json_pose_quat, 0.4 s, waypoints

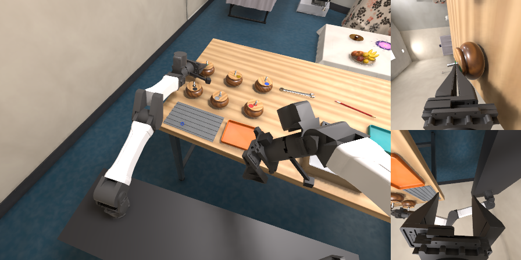R 276 -71 981, -2 64 -77, -96 20 19, 75. L 815 227 907, 95 -22 -24, -23 4 -97, 1. Camera 22 22 1495, 54 18 -83, 31 -95 0
{"right": {"position": [0.276, -0.071, 0.981], "rotation": [0.197, -0.568, 0.749, 0.278], "gripper": 0.075}, "left": {"position": [0.815, 0.227, 0.907], "rotation": [0.380, -0.492, 0.613, -0.487], "gripper": 0.001}}

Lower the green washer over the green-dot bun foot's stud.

{"right": {"position": [0.275, -0.071, 0.981]}, "left": {"position": [0.815, 0.227, 0.906], "gripper": 0.016}}
